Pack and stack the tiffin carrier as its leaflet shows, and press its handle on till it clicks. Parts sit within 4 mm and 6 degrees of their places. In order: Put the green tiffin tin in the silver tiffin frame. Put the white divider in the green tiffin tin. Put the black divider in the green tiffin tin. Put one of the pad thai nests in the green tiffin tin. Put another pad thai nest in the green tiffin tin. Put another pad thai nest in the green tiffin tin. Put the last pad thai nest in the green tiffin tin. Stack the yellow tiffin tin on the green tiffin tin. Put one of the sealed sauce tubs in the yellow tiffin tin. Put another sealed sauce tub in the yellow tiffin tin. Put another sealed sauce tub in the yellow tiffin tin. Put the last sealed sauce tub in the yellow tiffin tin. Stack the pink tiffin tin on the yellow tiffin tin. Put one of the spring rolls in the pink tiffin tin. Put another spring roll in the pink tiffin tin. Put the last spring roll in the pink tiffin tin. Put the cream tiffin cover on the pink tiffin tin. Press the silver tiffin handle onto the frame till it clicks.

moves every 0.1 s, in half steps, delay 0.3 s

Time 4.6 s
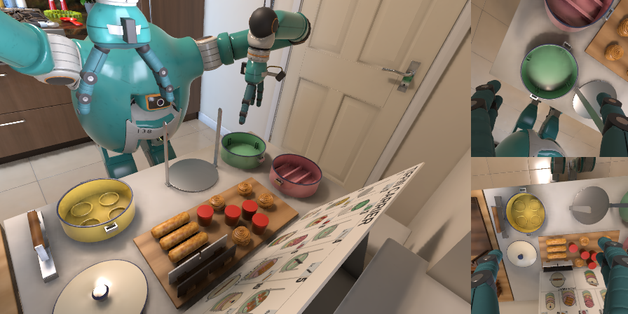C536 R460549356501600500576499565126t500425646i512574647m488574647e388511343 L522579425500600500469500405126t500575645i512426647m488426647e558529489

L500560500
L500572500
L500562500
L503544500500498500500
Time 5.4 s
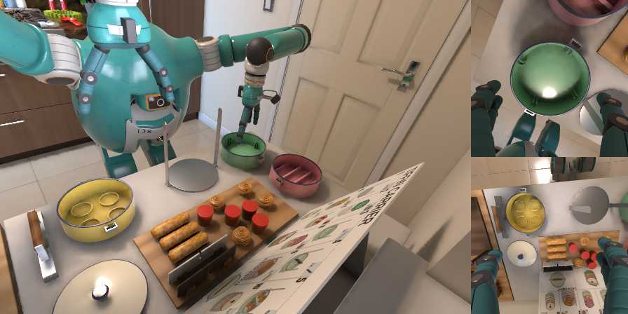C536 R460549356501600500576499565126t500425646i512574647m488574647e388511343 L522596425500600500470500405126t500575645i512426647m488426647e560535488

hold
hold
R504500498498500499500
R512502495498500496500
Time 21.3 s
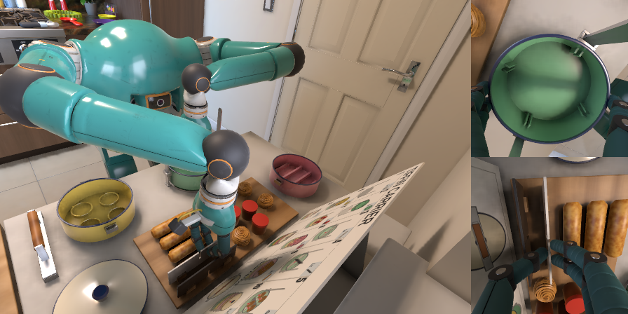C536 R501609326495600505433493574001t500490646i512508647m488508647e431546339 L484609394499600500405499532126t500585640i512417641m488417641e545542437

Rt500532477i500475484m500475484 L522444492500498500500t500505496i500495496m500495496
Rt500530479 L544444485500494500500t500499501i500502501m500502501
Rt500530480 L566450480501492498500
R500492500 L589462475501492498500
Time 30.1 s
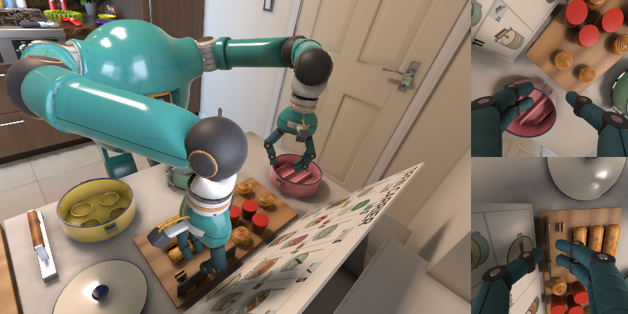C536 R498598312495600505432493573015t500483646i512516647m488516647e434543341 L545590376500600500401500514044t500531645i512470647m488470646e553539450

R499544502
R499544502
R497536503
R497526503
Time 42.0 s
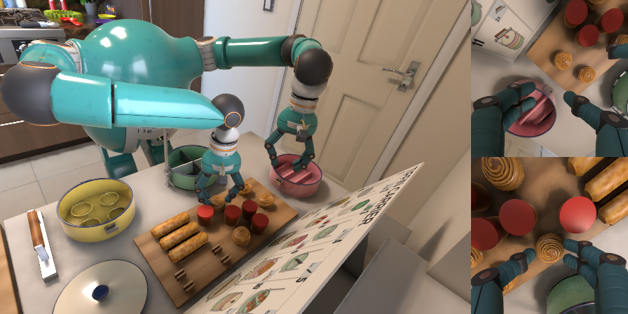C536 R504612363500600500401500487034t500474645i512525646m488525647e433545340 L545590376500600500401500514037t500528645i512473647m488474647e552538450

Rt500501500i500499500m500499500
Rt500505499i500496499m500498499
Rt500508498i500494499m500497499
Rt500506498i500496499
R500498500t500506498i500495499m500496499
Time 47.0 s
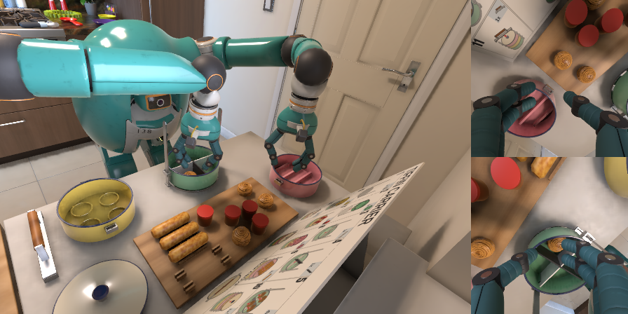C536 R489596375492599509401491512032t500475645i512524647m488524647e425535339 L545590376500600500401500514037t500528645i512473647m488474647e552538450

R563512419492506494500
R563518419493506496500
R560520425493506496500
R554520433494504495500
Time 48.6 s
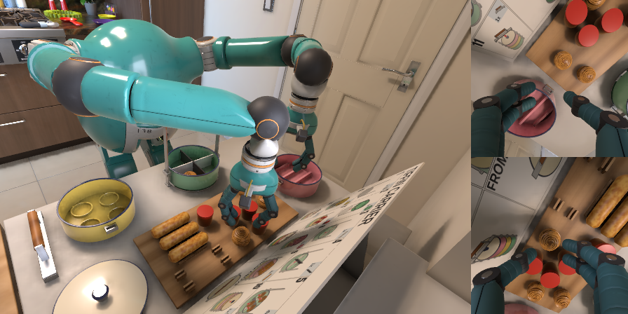C536 R519603339500600500402500522036t500473646i512526647m488526647e445544349 L545590376500600500401500514037t500528645i512473647m488474647e552538450

R500514500
hold
hold
hold
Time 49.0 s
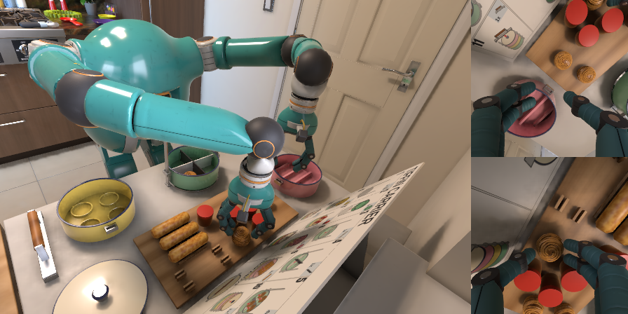C536 R519611339500600500402500522038t500472646i512527647m488527647e445549348 L545590376500600500401500514037t500528645i512473647m488474647e552538450

Rt500506500i500495500m500494500
hold
Rt500506500i500495500m500494500
Rt500501500i500499500m500494500
Rt500504499i500497499m500497499
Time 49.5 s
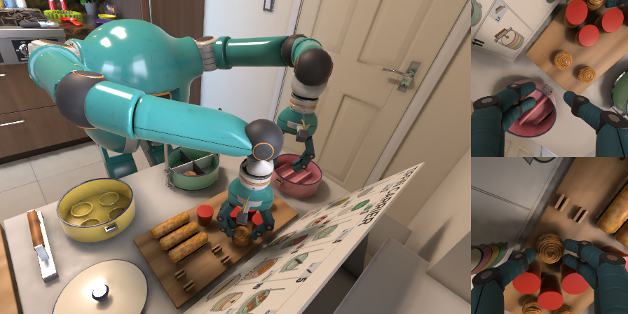C536 R519612339500600500402500522033t500475646i512525647m488524647e445549348 L545590376500600500401500514037t500528645i512473647m488474647e552538450

Rt500508497i500495498m500495498
Rt500511496i500493498m500494497
hold
R500498500i500493498m500493498
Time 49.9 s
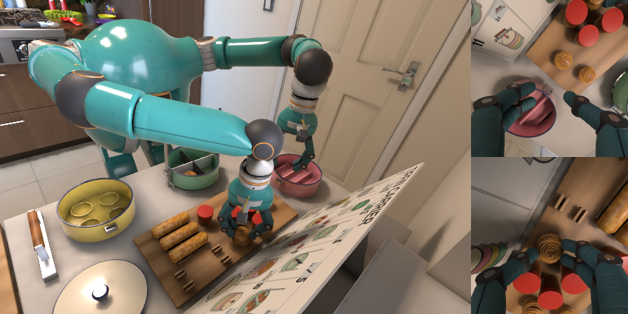C536 R519612339500600500402500522029t500476646i512523647m488522647e445549348 L545590376500600500401500514037t500528645i512473647m488474647e552538450

R500494500
R500490500
R500490500
R500486500500502500500
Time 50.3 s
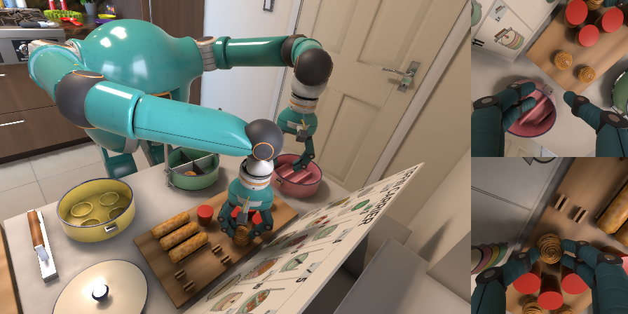C536 R519611339500600500402500522027t500478645i512523646m488522646e445549348 L545590376500600500401500514037t500528645i512473647m488474647e552538450

R500476500500508500500
R497464503499516502500
R492452509497524503500
R489448517497530503500
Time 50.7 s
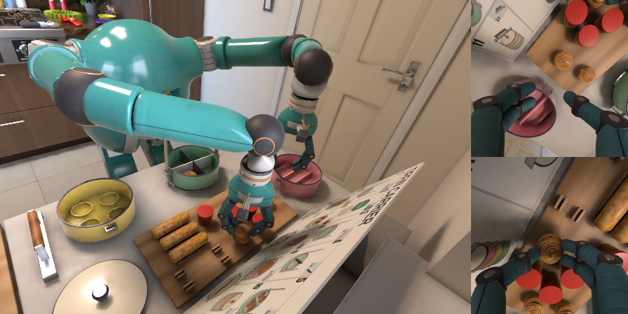C536 R519609339500600500403500523027t500478645i512523646m488521646e445548348 L545590376500600500401500514037t500528645i512473647m488474647e552538450

R482448524500534503500
R479452534500536503500
R475460542499536504500
R473468548500536506500e483466499
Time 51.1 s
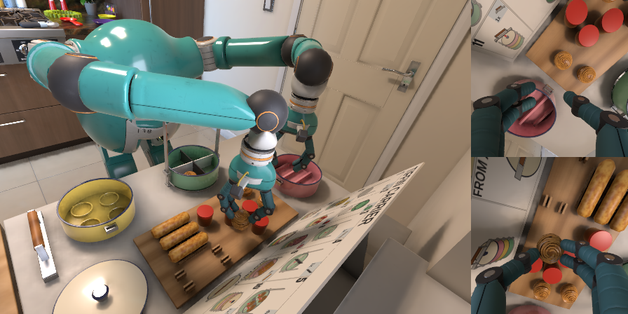C536 R517599341498600499409499541027t500478645i512523646m488521646e444542348 L545590376500600500401500514037t500528645i512473647m488474647e552538450

R472476552502536504500
R470480554502534504500
R469486555502534504500
R471494556502536504500
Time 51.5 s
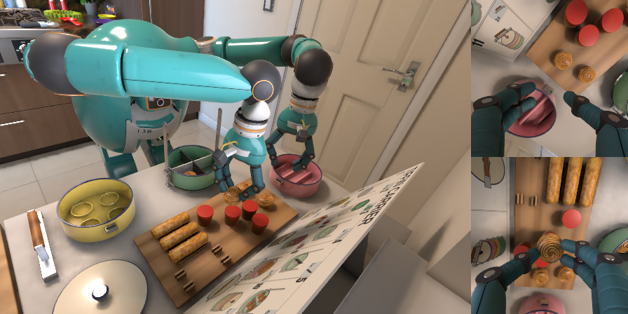C536 R512591349495600499421497561027t500478645i512523646m488521646e440535347 L545590376500600500401500514037t500528645i512473647m488474647e552538450

R471500556502536504500
R471504556502536504500
R469508555502536504500
R471512556505536504500
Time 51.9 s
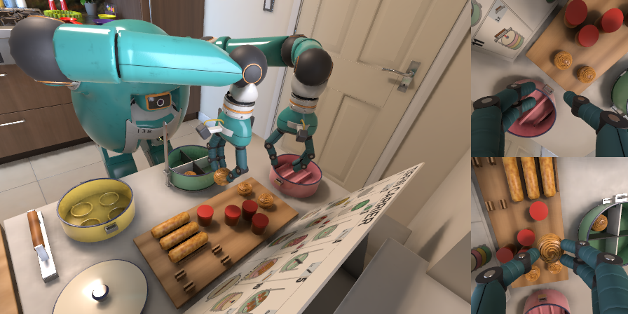C536 R505588363493600501442495581027t500478645i512523646m488521646e436530346 L545590376500600500401500514037t500528645i512473647m488474647e552538450

R472514555505536504500
R472514555503536503500e490488499
R470516554502536504500e493486502
R472516552503534503500e493492499
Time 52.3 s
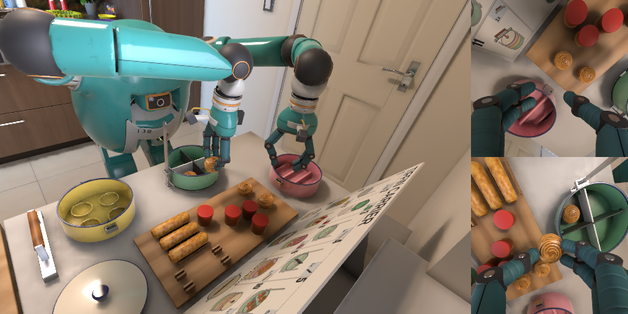C536 R499591375491599505466492594027t500478645i512523646m488521646e434529346 L545590376500600500401500514037t500528645i512473647m488474647e552538450

R473516551505532504500e494492500
R477512543503528503500e497496500
R483510530503520503500e497496500
R490506518502512501500e496496499
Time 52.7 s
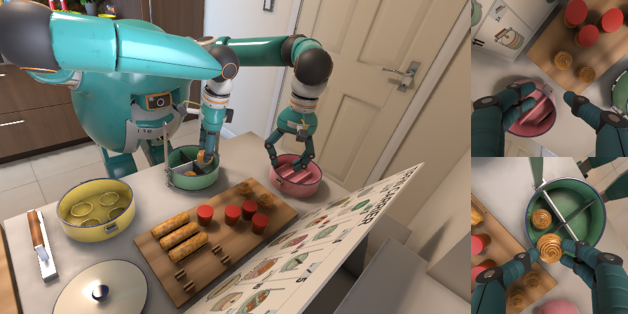C536 R492594386491599509491490599027t500478645i512523646m488521646e432526346 L545590376500600500401500514037t500528645i512473647m488474647e552538450

hold
hold
hold
R511512499
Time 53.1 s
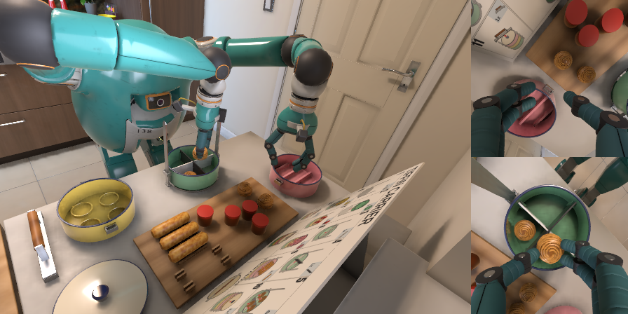C536 R489596392491599511505489599027t500478645i512523646m488521646e432525346 L545590376500600500401500514037t500528645i512473647m488474647e552538450

R521522500500502500500
R527530499
R525532498
R516534500501500498500
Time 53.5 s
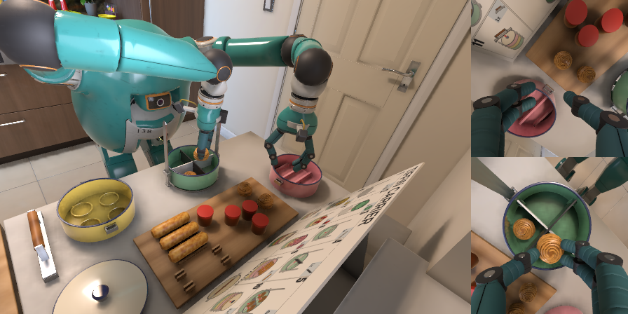C536 R491597392491599511505489599027t500478645i512523646m488521646e433526346 L545590376500600500401500514037t500528645i512473647m488474647e552538450

R506530500
R500526500
R500520500
R500512500
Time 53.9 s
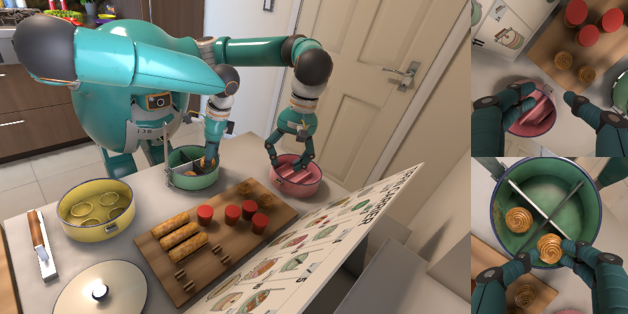C536 R495604392491599512505489599027t500478645i512523646m488521646e437530347 L545590376500600500401500514037t500528645i512473647m488474647e552538450

hold
R500500500
hold
Rt500506499i500495499m500495499 L498502499
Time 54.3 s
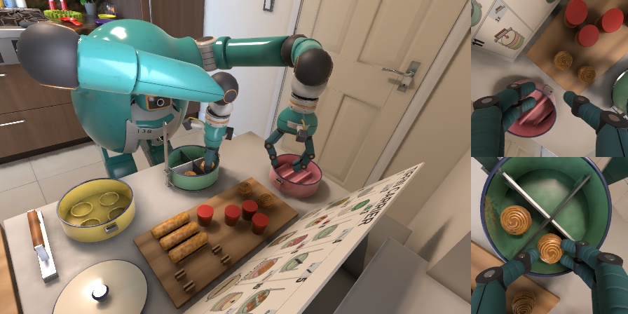C536 R495608392491599512505489599027t500478645i512523646m488521646e438532347 L545590376500600500401500514037t500528645i512473647m488474647e552538450

Rt500502500i500498500m500498500 L491510492
Rt500499500i500501500m500501500 L482522485
Rt500498500i500502500m500502500 L471534475
R500498500 L465540470
R500486500 L468536473
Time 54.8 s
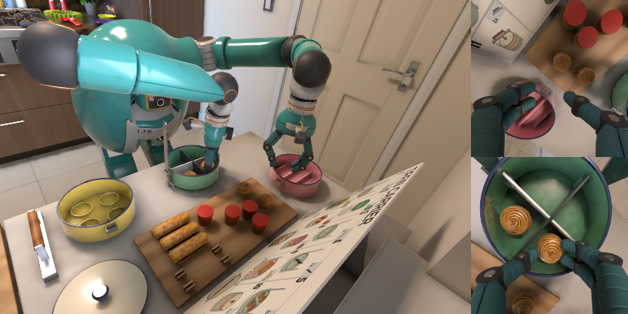C536 R495608392491599512505489599028t500477646i512523647m488522647e438532347 L543591375500600500401500514037t500528645i512473647m488474647e552539449

R498470499 L477526481
R495456488m500501500 L489512491
R488448474497502500500
R476448454496504499500t500499500 L500500500
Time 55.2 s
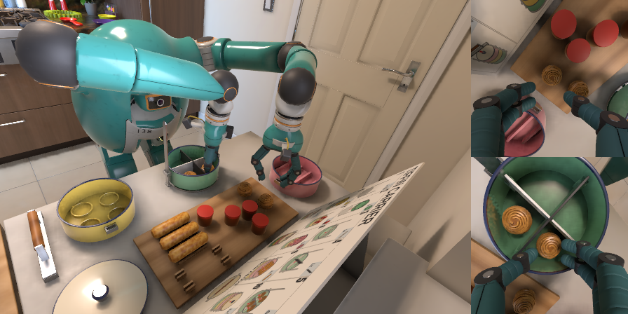C536 R495606391491599512505489599031t500475646i512524646m488523647e438532347 L537599370500600500401500514037t500528645i512473647m488474647e550542443

R462454434497504497500
R448468419495504496500
R439478414494504498500
R430490415494504498500e407492474
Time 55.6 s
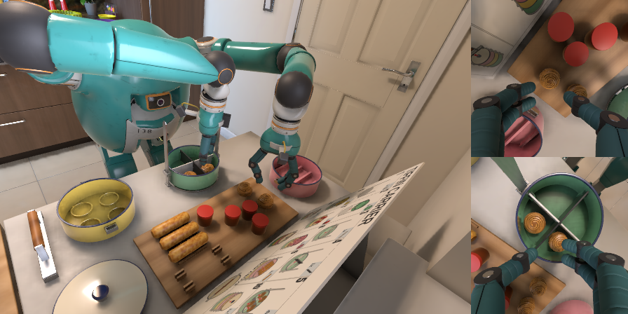C536 R491595384492599510507490599032t500475646i512525646m488524647e432527345 L536600369500600500401500514037t500528645i512473647m488474647e549543442

R422498421494504498500
R413504432494502498500
R404510443496502499500
R399512452494504498500
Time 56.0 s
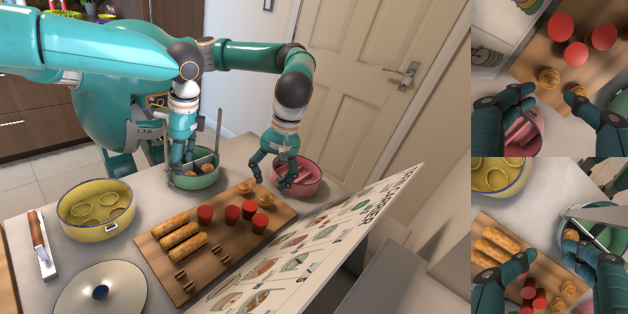C536 R478591366496600507510494599033t500474646i512525646m488524647e413525338 L536600369500600500401500514037t500528645i512473647m488474647e549543442

R396512462494504498500
R398510469496504499500
R407510474496504499500
R427508481496504499500
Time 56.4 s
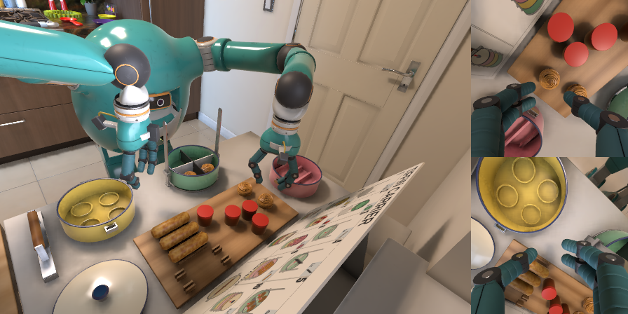C536 R457593354498600503512497599033t500474646i512525646m488524647e389527335 L536600369500600500401500514037t500528645i512473647m488474647e549543442

R449506489
R475502495
hold
hold
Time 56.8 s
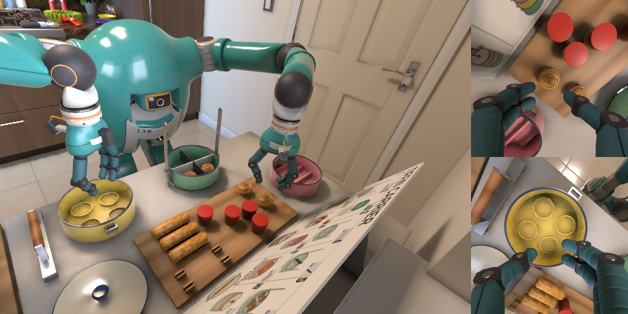C536 R439595349500600500515500599033t500474646i512525646m488524647e367531339 L536600369500600500401500514037t500528645i512473647m488474647e549543442

hold
R500500500 L500518497
L498536496
L498550496
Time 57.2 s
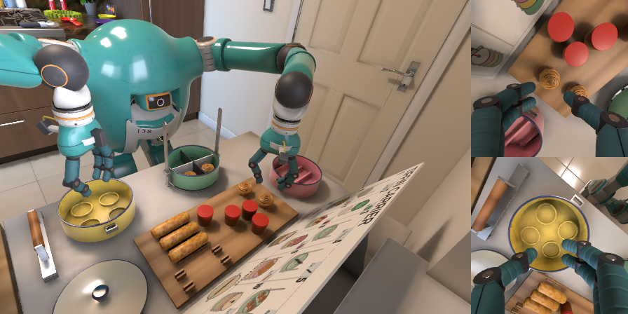C536 R437595349500600500515500599033t500474646i512525646m488524647e363531340 L536600369500600500401500514037t500528645i512473647m488474647e549543442

L500550497
L500544500
L500530500
L500516500
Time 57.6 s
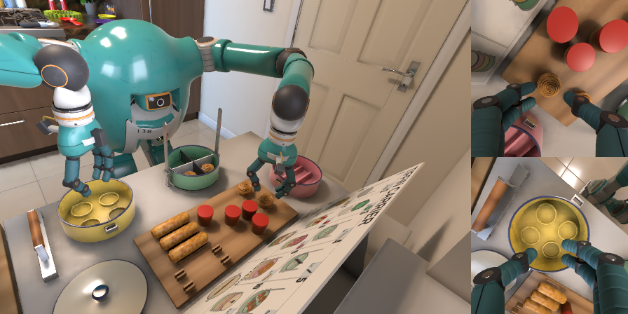C536 R437595349500600500515500599033t500474646i512525646m488524647e363531340 L536608368500600500401500514037t500528645i512473647m488474647e549546441

hold
hold
hold
Rt500492500i500508500m500508500 Lt500495500i500506500m500506500
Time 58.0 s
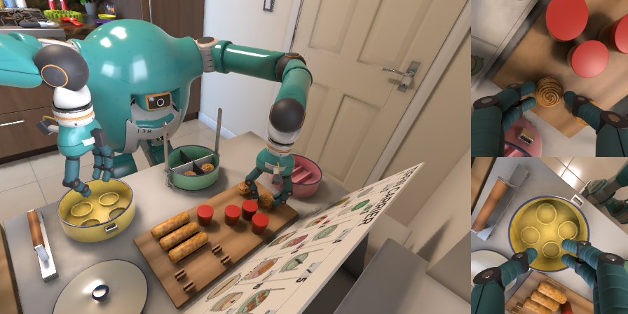C536 R437595349500600500515500599033t500474646i512525646m488524647e363531340 L536613368500600500401500514037t500528645i512473647m488474647e549550441

Rt500484500i500516500m500517500 L500498500500498500500
Rt500477500i500523500m500524500 Lt500495500i500506500
Rt500474500i500526500m500527500 Lt500499499i500502499m500501499
Rt500473500i500527500m500528500 Lt500495498i500504498m500503498
Rt500475500i500523500m500527499 Lt500492497i500506498m500506498
Rt500485500i500515500 Lt500490497i500507498
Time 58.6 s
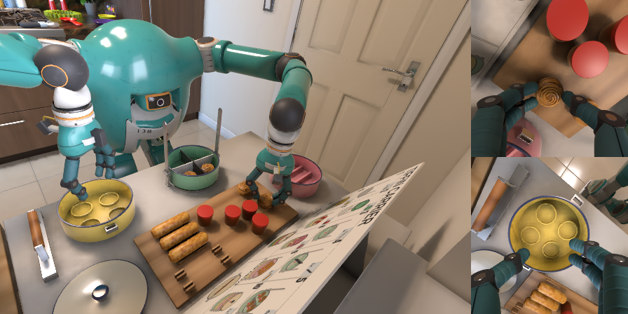C536 R437595349500600500515500599061t500460646i512538647m488538647e363531340 L536613368500600500401500513031t500525646i512477647m488477647e549550441

Rt500493500i500511499 Lt500491498m500506499
Rt500496499
hold
L500496500
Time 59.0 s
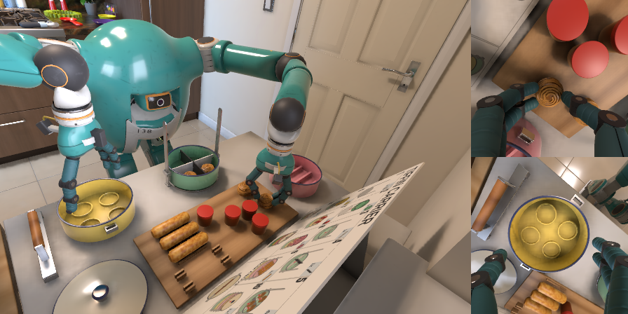C536 R437595349500600500515500599124t500429646i512568647m488572647e363531340 L536613368500600500401500513029t500524645i512477647m488478646e549550441

L500492500
L500490500
L497488500
L492474504
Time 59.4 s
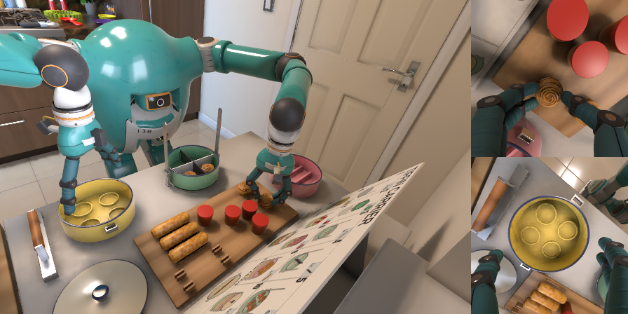C536 R437595349500600500515500599126t500426646i512574646m488574646e363531340 L536613368500600500401500513029t500524645i512477647m488478647e549550441

L481458510498500499500
L461446522497500497500
L439442532495500496500e506458521
L423448542495500496500e503458521
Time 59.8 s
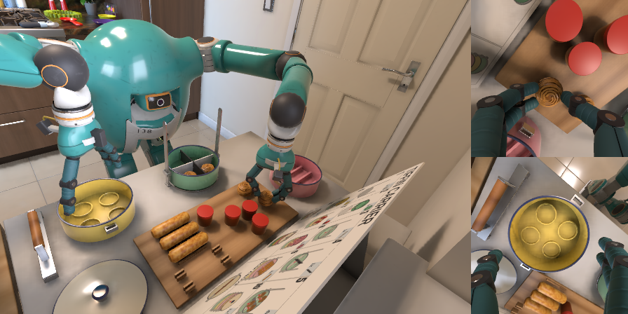C536 R437595349500600500515500599126t500425645i512574646m488574646e363531340 L535609369500600500401500513029t500524645i512477647m488478647e549548441

L412458549495498496500e500462516
L406470552495498496500e496472507
Re497494503 L404476552495500496500e492472501
L403490557497500497500e488476493
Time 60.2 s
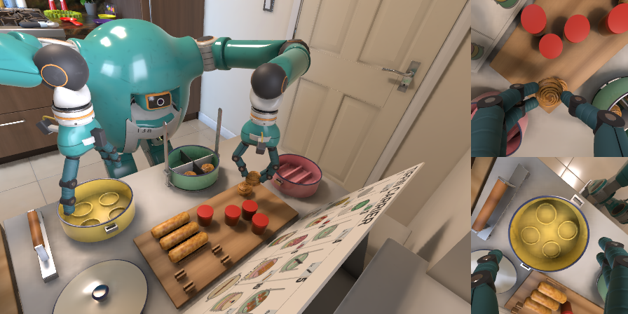C536 R437595349500600500515500599126t500425645i512574646m488574646e363531340 L526599373503600497401503513029t500524645i512477647m488478647e550540445

L404500561497498497500e485478487
L412510561497498497500
L420518558497500497500
L440516546497500497500
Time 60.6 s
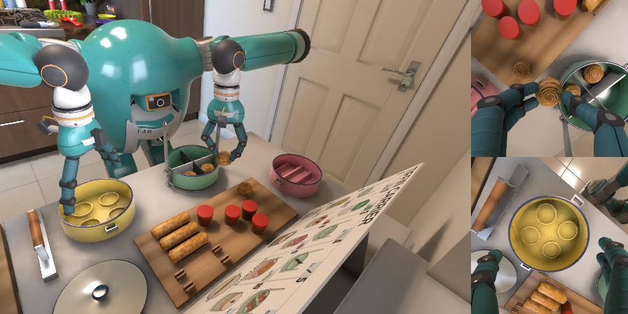C536 R437595349500600500515500599126t500425645i512574646m488574646e363530340 L503593386507599492401508512029t500524645i512477647m488478647e549534446

L460512532
L481506516500500500500
L493502505
hold
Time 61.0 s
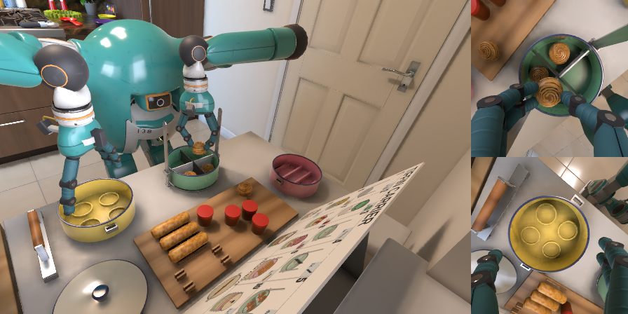C536 R437595349500600500515500599126t500425645i512574646m488574646e364530340 L487596398510599489401511511029t500524645i512477647m488478647e545531441

hold
L501512508
L502524520500498500500
L502530523
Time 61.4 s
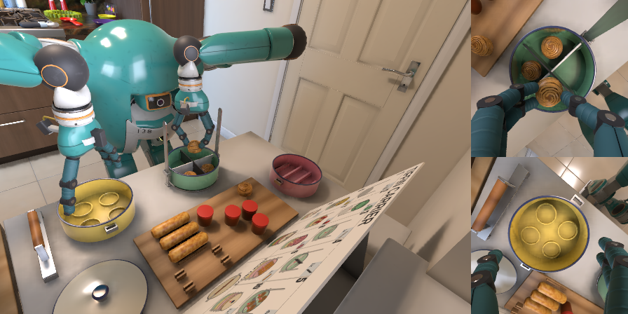C536 R437595349500600500515500599126t500425645i512574646m488574646e364530340 L484596400510599489401511511029t500524645i512477647m488478647e544531440

L500532521500498500500
L501534514
L502532507
L500526503e498506496
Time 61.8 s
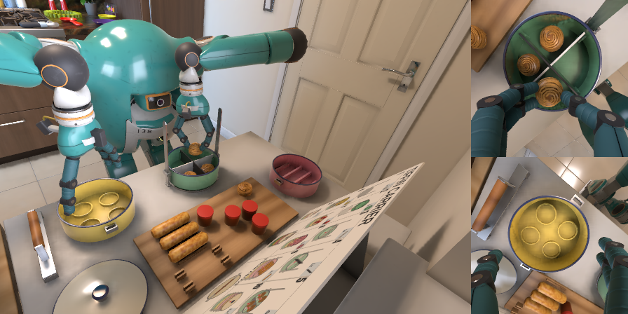C536 R437595349500600500515500599126t500425645i512574646m488574646e363530340 L484601403510599489401511510029t500524645i512477647m488478647e545533440

L499518502e500504497
L498510499
hold
hold
